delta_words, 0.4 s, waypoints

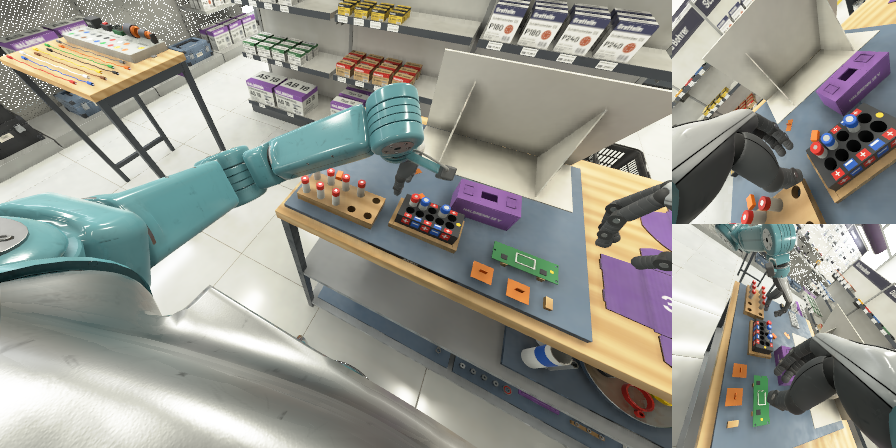R 375 267 148, 0 100 0, -45 0 89, 22, tips 15 28 124, 24 66 126, 7 65 125. L 141 368 365, 2 100 0, -47 1 -88, 31, tips 16 -24 125, 24 -69 126, 7 -69 126. Base. Camera 477, 0 82 57, 100 0 0

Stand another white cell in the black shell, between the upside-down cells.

R close 1t500499500i500500500m500500500 L left 73 down 19 away 30 tipleft 1 open 4t500501500i500498500m500498500 B500500500
